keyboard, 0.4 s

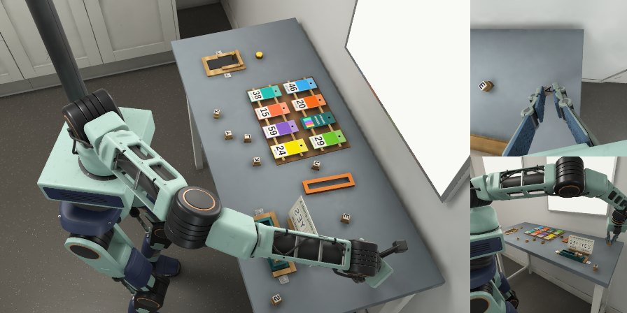R 354 1136 457, 38 88 28, 59 1 -81, 17. Base. Camera 1199, 0 82 58, 100 0 0

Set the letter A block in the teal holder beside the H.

> a1 r10 x6
